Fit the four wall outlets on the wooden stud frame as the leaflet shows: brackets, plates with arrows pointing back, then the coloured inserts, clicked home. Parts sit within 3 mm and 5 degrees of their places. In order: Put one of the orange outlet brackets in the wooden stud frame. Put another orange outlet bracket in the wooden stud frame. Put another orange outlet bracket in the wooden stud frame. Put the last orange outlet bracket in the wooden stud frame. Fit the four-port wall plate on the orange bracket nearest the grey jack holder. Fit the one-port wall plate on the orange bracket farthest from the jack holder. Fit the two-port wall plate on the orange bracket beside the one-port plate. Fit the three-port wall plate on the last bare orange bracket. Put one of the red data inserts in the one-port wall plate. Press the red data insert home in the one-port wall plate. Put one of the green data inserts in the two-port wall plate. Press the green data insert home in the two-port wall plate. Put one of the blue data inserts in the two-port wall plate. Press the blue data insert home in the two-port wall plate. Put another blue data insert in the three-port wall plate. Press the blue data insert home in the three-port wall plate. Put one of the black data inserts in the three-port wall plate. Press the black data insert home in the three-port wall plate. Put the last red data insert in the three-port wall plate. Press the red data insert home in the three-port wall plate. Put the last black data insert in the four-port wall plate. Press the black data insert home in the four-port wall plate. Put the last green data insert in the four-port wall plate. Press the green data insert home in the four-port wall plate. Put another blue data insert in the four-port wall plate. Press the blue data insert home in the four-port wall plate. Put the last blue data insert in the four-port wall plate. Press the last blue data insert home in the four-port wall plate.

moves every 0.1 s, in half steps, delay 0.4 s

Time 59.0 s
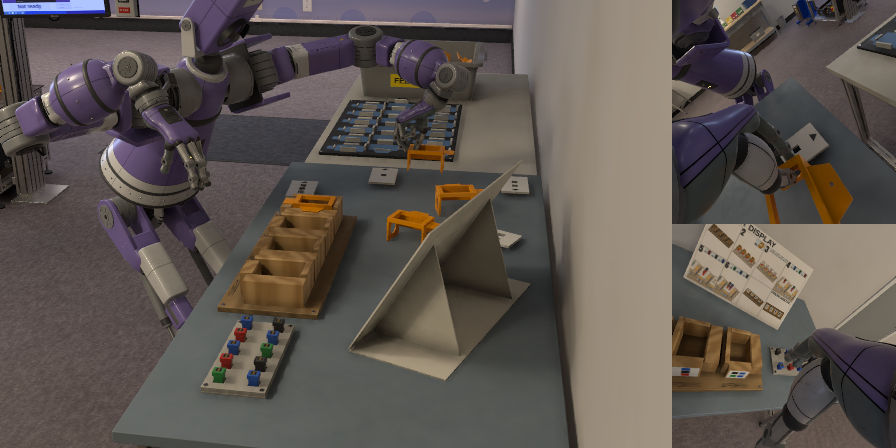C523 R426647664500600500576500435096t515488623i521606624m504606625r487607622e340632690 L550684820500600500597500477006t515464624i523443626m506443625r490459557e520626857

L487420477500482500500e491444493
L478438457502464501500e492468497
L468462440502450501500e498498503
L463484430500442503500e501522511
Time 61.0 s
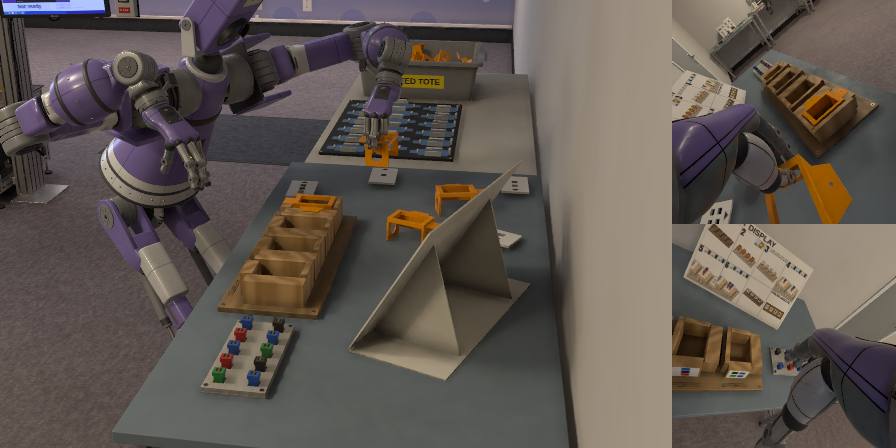C523 R426647664500600500576500435096t515488623i521606624m504606625r487607622e340631690 L522665767500600502529498596006t515464625i523443626m506443625r489457556e518623861

L461500426497440500500e514458414
L463498428498442499500
L461498426498440499500
L463500428498442499500
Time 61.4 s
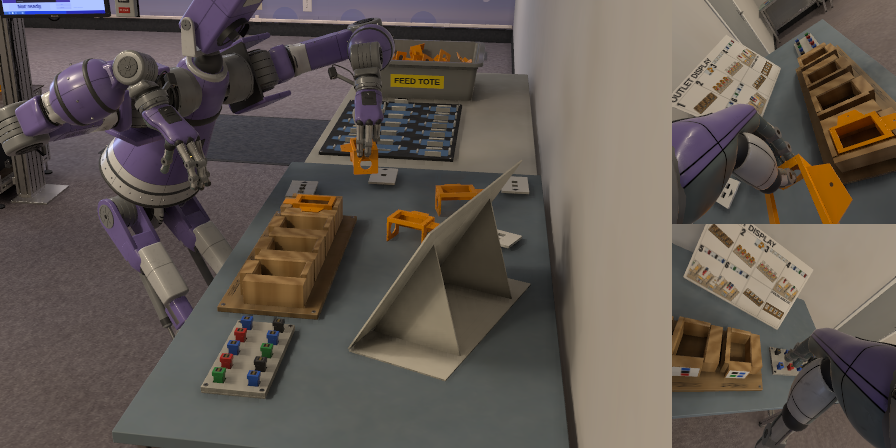C523 R426647664500600500576500435096t515488623i521606624m504606625r487607622e340631690 L515665753500600502488498599006t515464625i523443626m506443625r489457556e521619852

L464500429498442499500
L463500430500440500500e472462371
L463500430500442500500e459466371
L463500430500442500500e451476375
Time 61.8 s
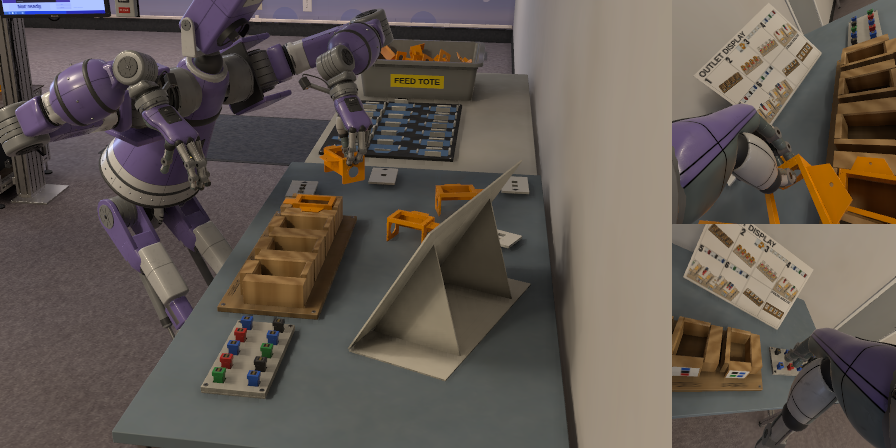C523 R426647664500600500576500435096t515488623i521606624m504606625r487607622e340631690 L507665738499600501449499586006t515464625i523443626m506443625r489457556e523610832

L463502430500442500500
L465510432498444499500e448514385
L467522438498450499500e453534397
L478544460500466500500
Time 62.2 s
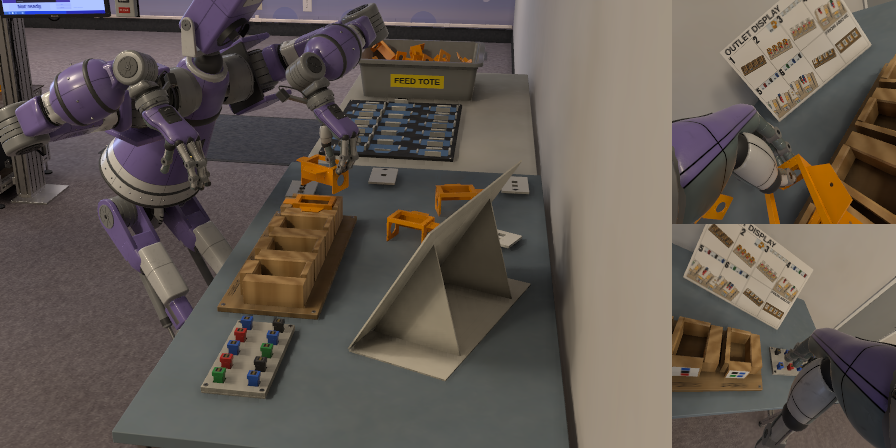C523 R426647664500600500576500435096t515488623i521606624m504606625r487607622e340631690 L499665724499600501419499558006t515464625i523443626m506443625r489457556e518603806

L489554481500484500500
L498540496
hold
hold
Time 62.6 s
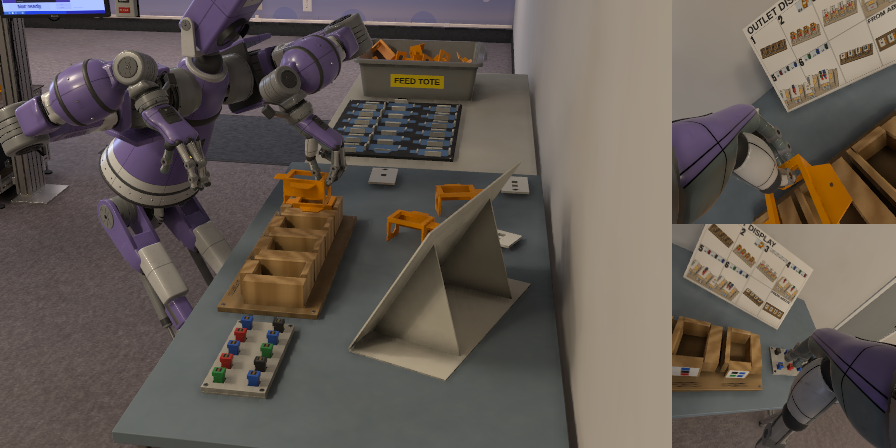C523 R426647664500600500576500435096t515488623i521606624m504606625r487607622e340631690 L492668711499600500403499524006t515464625i523443626m506443625r489457556e507605783

hold
L502506501497498500500
L502514501496494502500
L502522501
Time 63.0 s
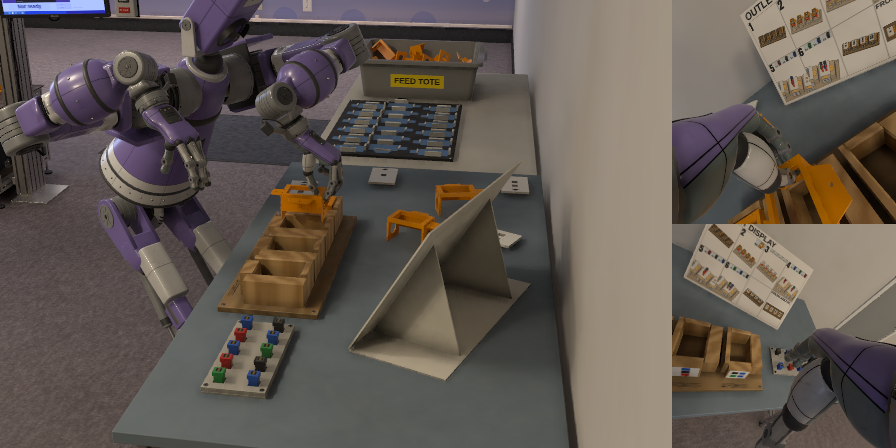C523 R426647664500600500576500435096t515488623i521606624m504606625r487607622e340631690 L492674709499600500402499521006t515464625i523443626m506443625r489457556e506610778

L500526500
L498528499
L498524499
L500514500
L499506502
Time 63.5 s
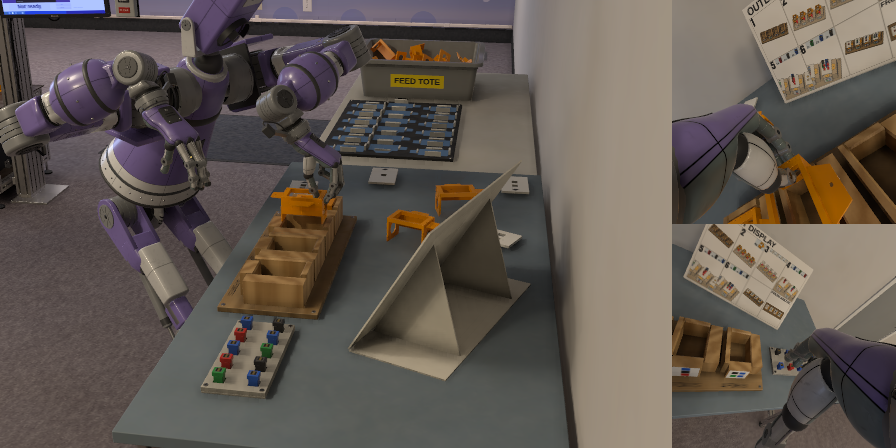C523 R426647664500600500576500435096t515488623i521606624m504606625r487607622e340631690 L492677709498600498402498518006t515464625i523443626m506443625r489457556e506611778

hold
L500500500
L500502500t501483494i498509496m500507497
L500518500e498504496
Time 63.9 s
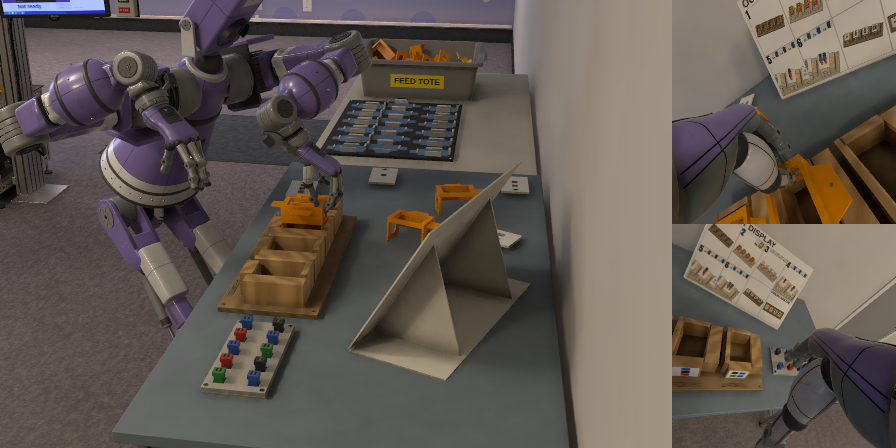C523 R426647664500600500576500435096t515488623i521606624m504606625r487607622e340631690 L492681709498600498402498518006t515464625i523443626m506443625r489457556e507614777

L500536500e499512494
L500538500
L500528500t501487496i499507498m499506498
L500514500t500496499i500502499m500502499
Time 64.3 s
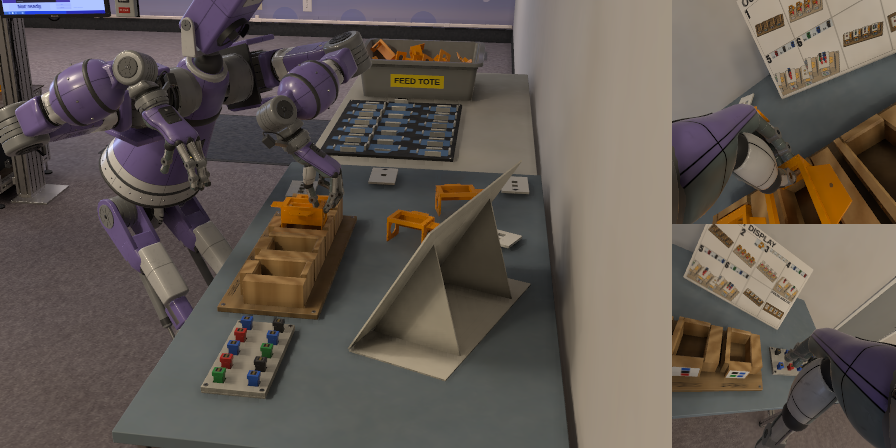C523 R426647664500600500576500435096t515488623i521606624m504606625r487607622e340631690 L492682709498600498402498518006t515464625i523443625m506443626r489457556e507614777

Lt500501500i500499500m500499500
Lt500501500m500498500
Lt500501499i500498500m500497500
Lt500501499i500497500m500496500
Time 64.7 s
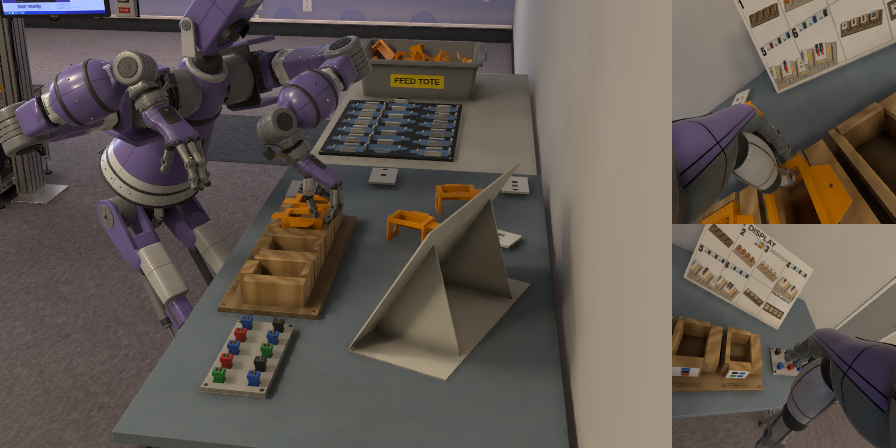C523 R426647664500600500576500435096t515488623i521606624m504606625r487607622e340632690 L492688709498600498402499518006t514464625i523443625m506443625r489457556e506617776

Lt500505499i500493500m500492500r500501502
Lt500508500i500487501m500488501r500501505
Lt501506500i501486501m500488501r501501505
Li501488501m500490501r501501506
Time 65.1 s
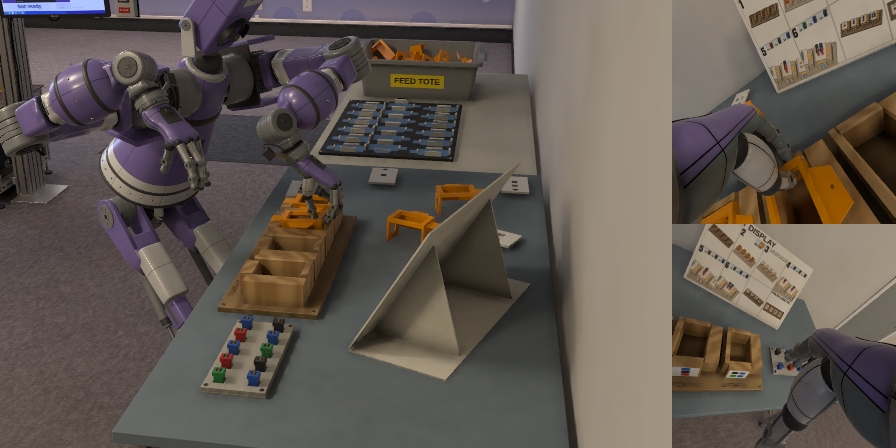C523 R426647664500600500576500435096t515488623i521606624m504606625r487607622e340632690 L492688709498600498402499518010t514467625i523442625m506442625r489457556e506617775

Li501491501m500493501r500501505
Li500502500m500495502r500501504
Li500506500m500497502
Lm500504500r500500501
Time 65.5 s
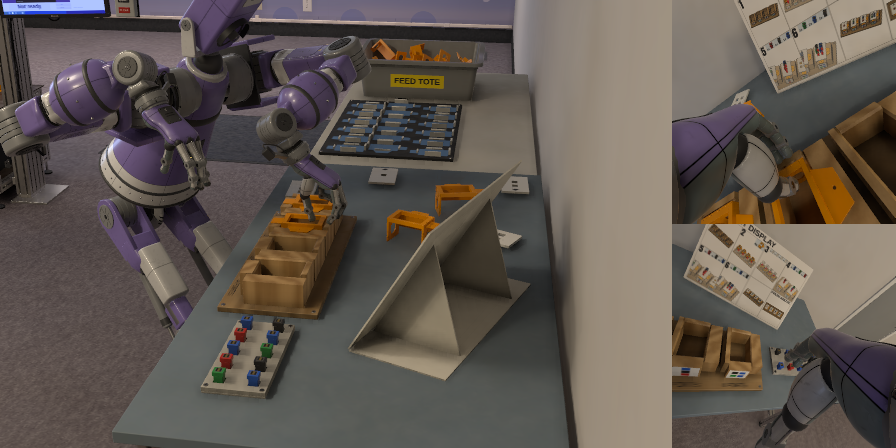C523 R426647664500600500576500435096t515488623i521606624m504606625r487607622e340632690 L492689709498600498402499518028t515474624i523431625m506432624r490459561e506617775

Lt500499500m500505499r500500501
L500498500i500502500
L500488500i500502500m500503500
L499476502i500502500
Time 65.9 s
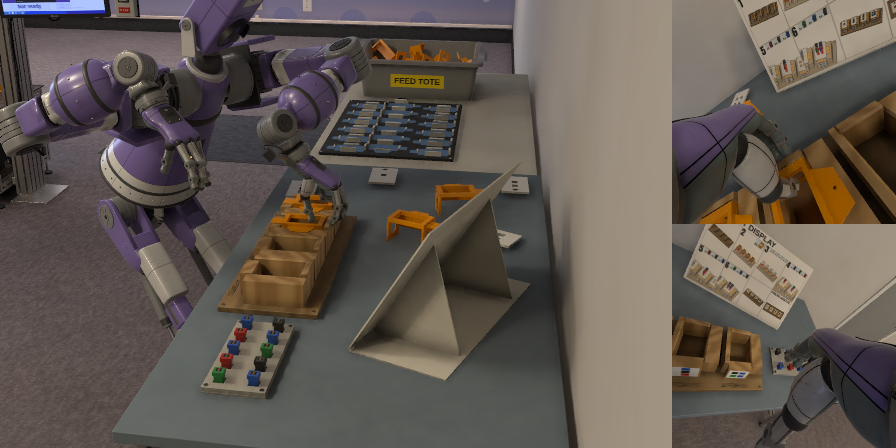C523 R426647664500600500576500435096t515488623i521606624m504606625r487607622e340632690 L492689709498600498402498518031t515474624i524430625m506427626r490460565e506617775

L500456500i500501500
L500446500
L500458500i500499500
hold
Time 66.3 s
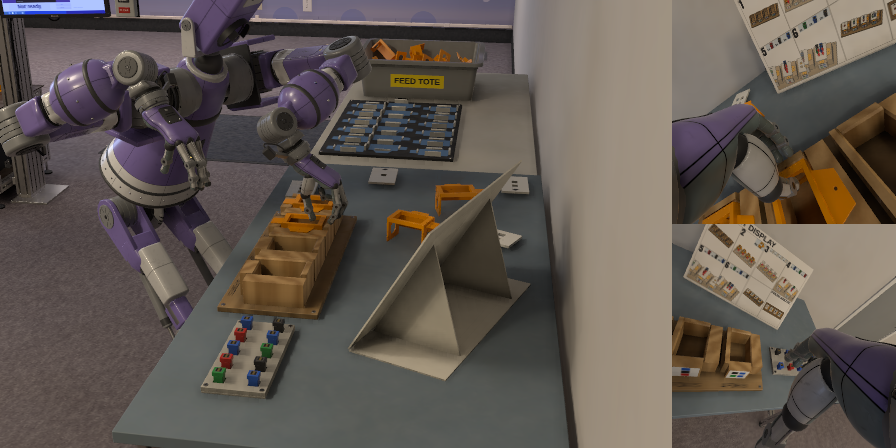C523 R426647664500600500576500435096t515488623i521606624m504606625r487607622e340632690 L492687709498600498402498518026t515474624i524433625m506432625r490460566e507617776

hold
hold
B501498500
B506494500
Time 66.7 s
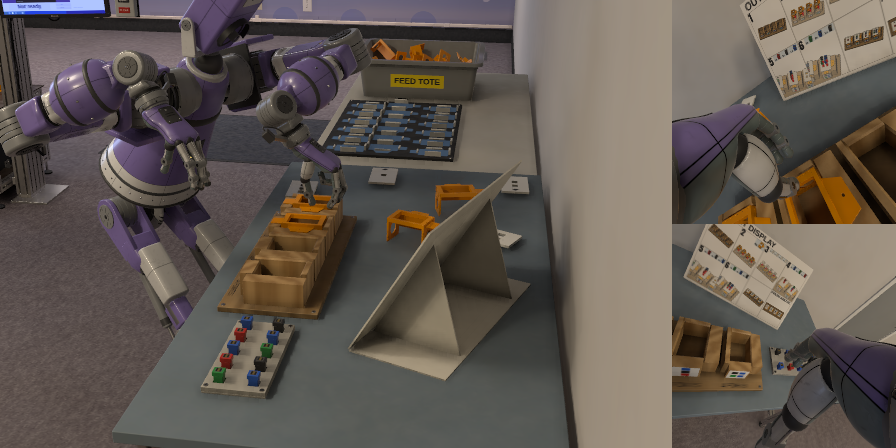C523 R426647664500600500576500435096t515488623i521606624m504606625r487607622e340632690 L492679710498600498402498518025t515474624i524433625m506433625r490460566e506612777

B514487500
B522480500
B528474500
B533470500
B537466500
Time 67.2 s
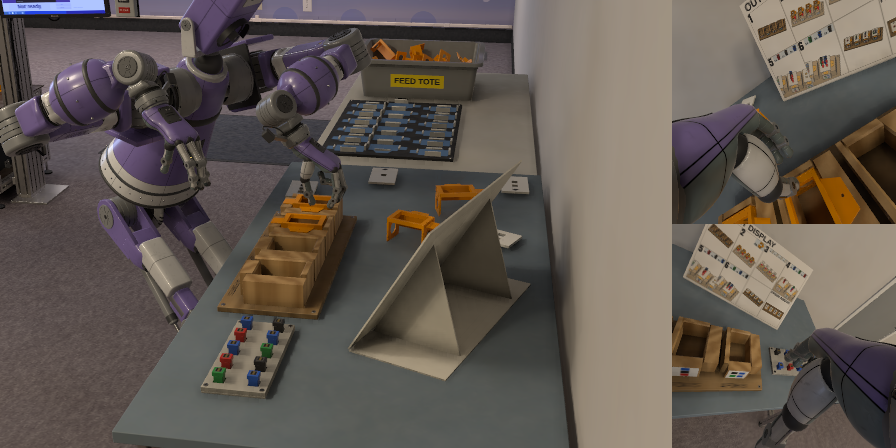C523 R425647663500600500576500435096t515488623i521606624m504606625r487607622e340632688 L492679709498600498402498518026t515473624i524432625m506433625r490460566e506612776

B539464499
B540463499
B538464500
B536466500
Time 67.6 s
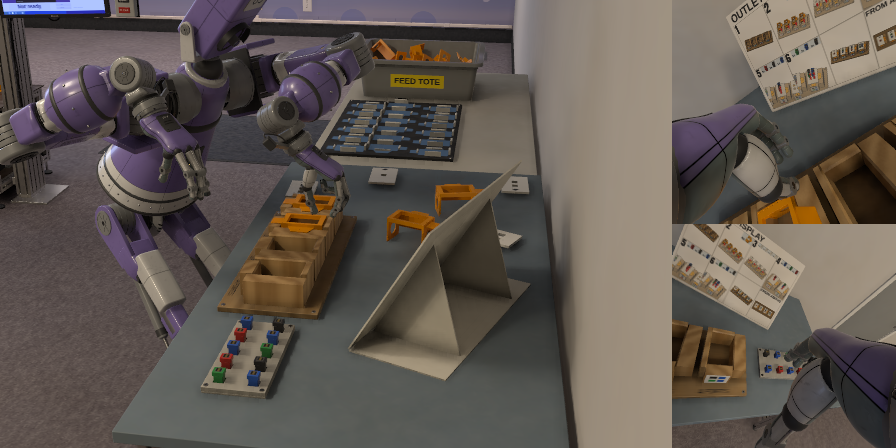C523 R427647649500600500576500435096t515488623i521606624m504606625r487607622e342632674 L493679694498600498402498518026t515473624i524432625m506433625r490460566e508612762

B533470500
B529474499
B522480500
B514486500
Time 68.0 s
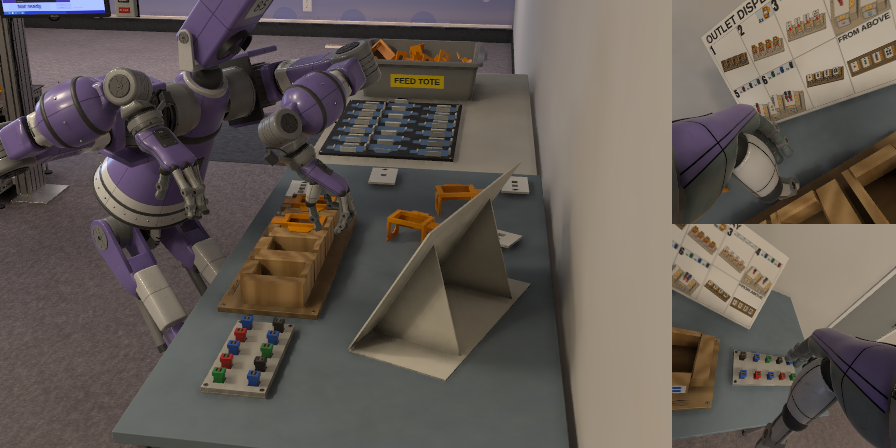C523 R430647626500600500576500435096t515488623i521606624m504606625r487607622e344632652 L496679672498600498402498518026t515473624i524432625m506433625r490460566e511612740

B507493500
hold
hold
hold
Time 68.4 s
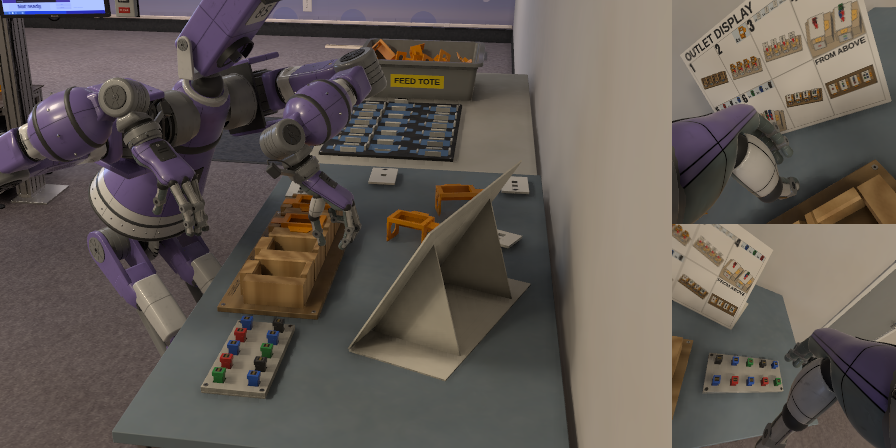C523 R432648610500600500576500435096t515488623i521606624m504606625r487607622e346632636 L498679655498600499402498519026t515473624i524432625m506433625r490460566e513612724

hold
hold
hold
hold
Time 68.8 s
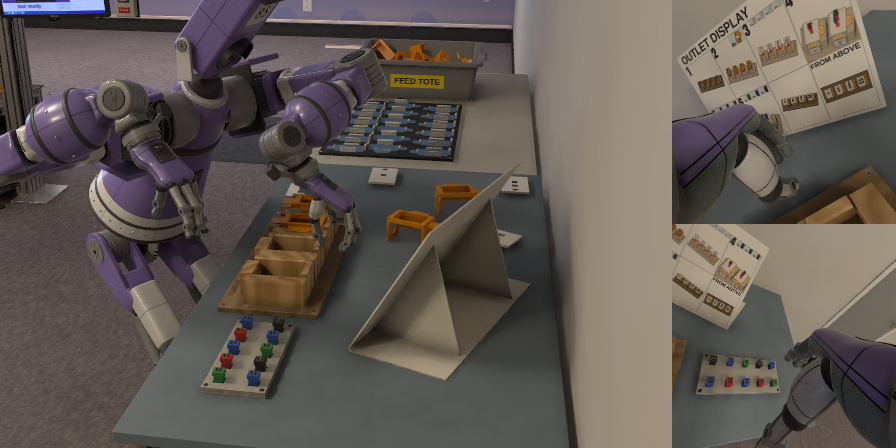C523 R432647608500600500576500435096t515488623i521606624m504606625r487607622e346632634 L498679654498600498402498519026t515473624i524432625m506433625r490460566e513612721

L511498521500528500500t500501500i500499500m500499500
L521496542500558500500
L528494555500572500500e563492605
L525494555500572500500e556496613
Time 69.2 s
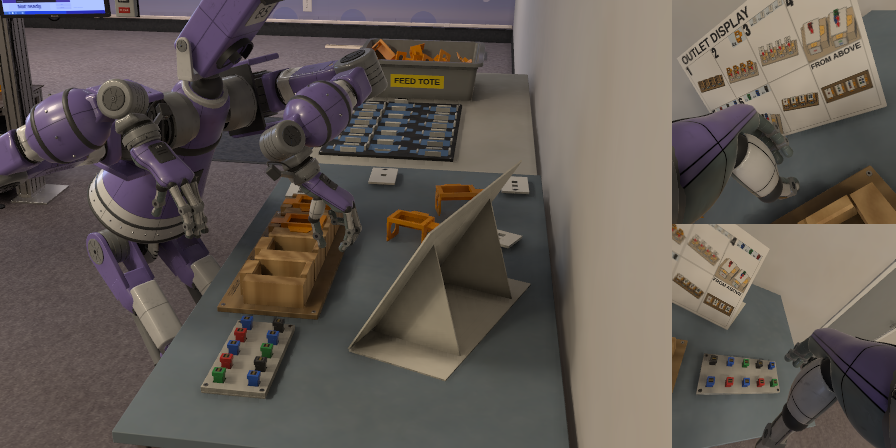C523 R432647608500600500576500435096t515488623i521606624m504606625r487607622e346632634 L498679654498600498402498519026t515473624i524432625m506433625r490460566e513612721

L525496555500572500500e548504617
L526496554502574501500e542510622
L528494552502572501500
L526494554500570503500
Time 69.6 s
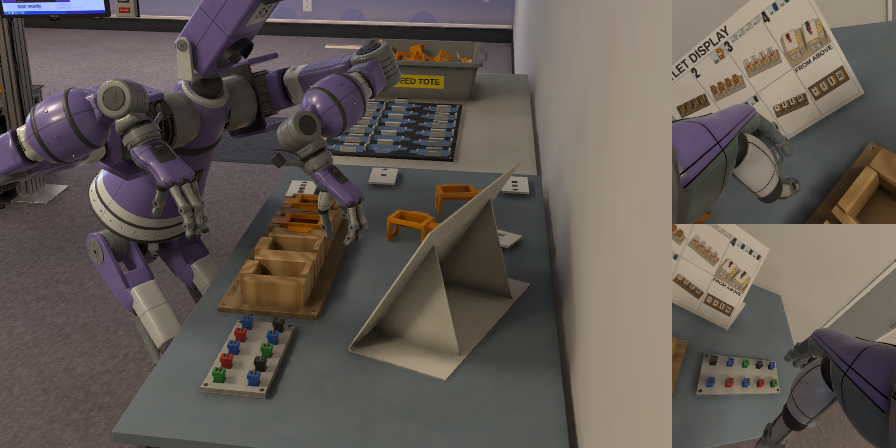C523 R432647608500600500576500435096t515488623i521606624m504606625r487607622e346632634 L502678661498600499416499554027t515474624i524432625m506432625r490460566e521611734

L525496553500570503500
L525496553500572500500
L526496554500572500500e500518578
L528496555500574500500
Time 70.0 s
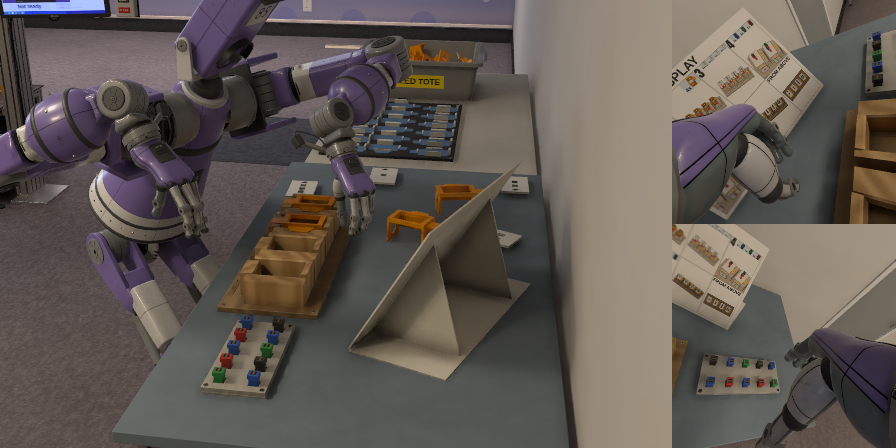C523 R432647608500600500576500435096t515488623i521606624m504606625r487607622e346632634 L507677673498600501454498589028t515474624i524431625m506432625r490460566e530613758

L528494552500574500500
L528496552500576500500
L526496554502574501500
L525496555502574501500
